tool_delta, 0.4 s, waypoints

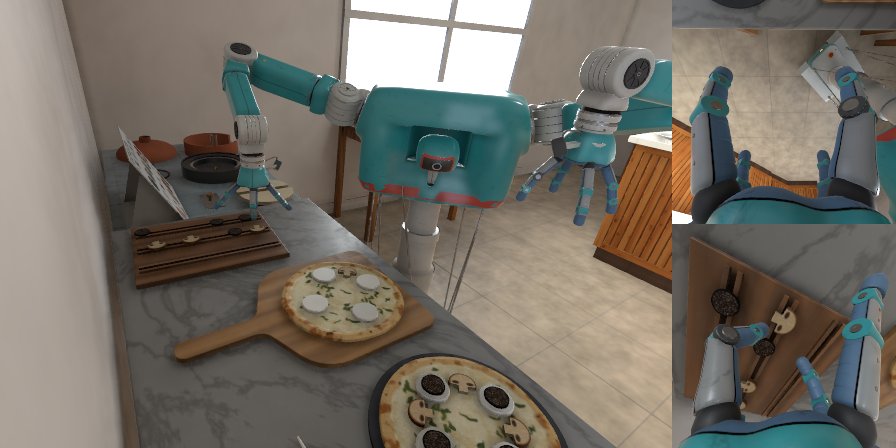R -190 430 888, 0 100 0, 15 0 -99, 47, tips 0 -31 123, 91 0 113, 0 30 123, -96 0 108. L 422 237 598, 0 100 0, -97 0 23, 126, tips 0 73 123, 73 0 123, 0 -73 123, -73 0 123. Base. Camera 1375, 3 46 89, 100 -6 0

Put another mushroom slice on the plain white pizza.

R504494552500500468501t500500500i504500496m500499500r500500500 B500500500
